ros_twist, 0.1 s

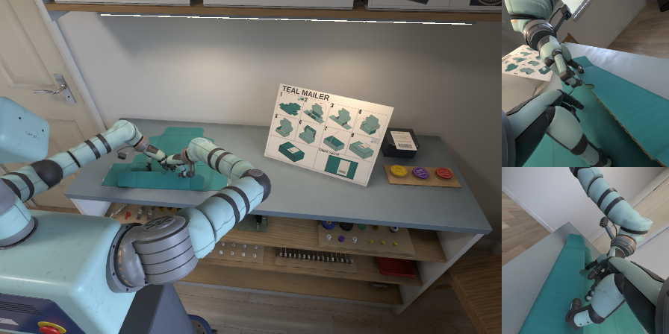R 519 -39 38, 5 22 -97, 21 95 22, 27, tips 17 13 90, 13 68 91, 5 37 62. L 561 30 11, 0 -1 -100, -2 100 -1, 60, tips 12 11 102, 11 -86 104, 5 -37 63. Base. Camera -190 -430 820, 70 9 -71, 12 -99 -1

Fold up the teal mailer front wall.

right_twist: {linear: {x: 0.013, y: -0.007, z: -0.041}, angular: {x: 0.03, y: 0.00, z: 0.12}}
right_gripper: {position: 0.029}
right_thumb: {thumb_x: -0.011, thumb_y: -0.004, thumb_z: 0.001}
right_index: {index_x: 0.000, index_y: 0.000, index_z: 0.000}
right_middle: {middle_x: 0.000, middle_y: 0.000, middle_z: 0.000}
left_twist: {linear: {x: -0.006, y: -0.003, z: 0.004}, angular: {x: 0.00, y: 0.00, z: 0.00}}
left_gripper: {position: 0.044}
left_thumb: {thumb_x: 0.000, thumb_y: 0.000, thumb_z: 0.000}
left_index: {index_x: 0.000, index_y: 0.000, index_z: 0.000}
left_middle: {middle_x: 0.000, middle_y: 0.000, middle_z: 0.000}
cmd_vel: {linear: {x: 0.000, y: 0.000}, angular: {z: 0.00}}
